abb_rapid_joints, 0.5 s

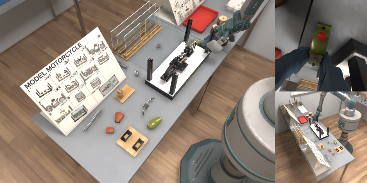R joints 49 60 107 97 27 -153, 483 -351 794, 51 10 -85, -17 99 1, 25. Torso joints 267. Base. Camera 192 595 1706, 36 -42 -83, -78 -62 -2
MoveAbsJ [49.0,59.7,107.0,97.4,27.1,-153.0], vmax, fine, tool0;
g_MoveTo 24.8;
Set_torso [266.5];
Set_base [0.0,0.0,0.0];

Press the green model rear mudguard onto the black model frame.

MoveAbsJ [49.0,51.6,110.6,88.5,26.8,-142.9], vmax, fine, tool0;
g_MoveTo 12.8;
